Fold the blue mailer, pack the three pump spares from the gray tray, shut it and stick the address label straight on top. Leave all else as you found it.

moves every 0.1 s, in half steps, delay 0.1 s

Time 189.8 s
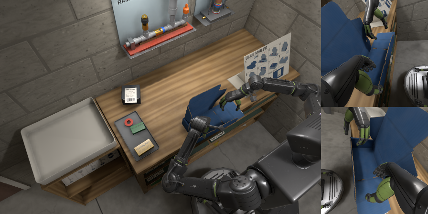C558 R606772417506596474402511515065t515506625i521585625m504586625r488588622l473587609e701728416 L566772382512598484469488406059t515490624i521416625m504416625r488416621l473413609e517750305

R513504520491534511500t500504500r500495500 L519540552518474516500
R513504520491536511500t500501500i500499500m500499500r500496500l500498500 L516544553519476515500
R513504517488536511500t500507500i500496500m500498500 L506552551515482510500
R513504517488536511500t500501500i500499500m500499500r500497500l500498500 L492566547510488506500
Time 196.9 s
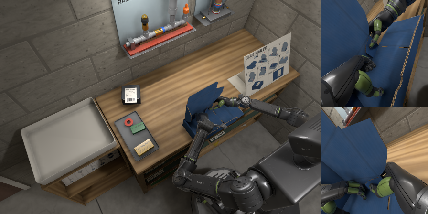C558 R578785427420529448446499584010t516538622i521561624m504564624r488562622l472564609e694761395 L568795403501600502490502401066t515497624i521415625m504417624r487415622l473412609e530761311

Rr500497500l500498500 Lt501491501
Rt500505499i500495499m500498500l500498500 Lt501489500i500504500
Rt500506498i500494498m500497499r500497500l500497500 Lt501487500i500505500m500501500
Lt501485500i500506500
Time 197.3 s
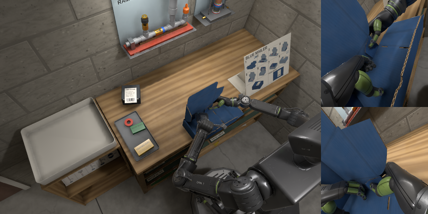C558 R578785428419529448446499584006t516540622i521560625m504561624r488559622l472561609e694761395 L568795403501600502490502401066t514497624i521415625m504417625r487415622l473412609e530761311

Rt500507498r500498500l500498500 Lt501487500i500505500
Rr500497499e494514487 Lt501488501i500504500m500500501
Re487526473 Lt501489501
Ri499494498m500498500e484532466 Lt501490500i500503500
R494502501l500499500e477532464 Lm500499500
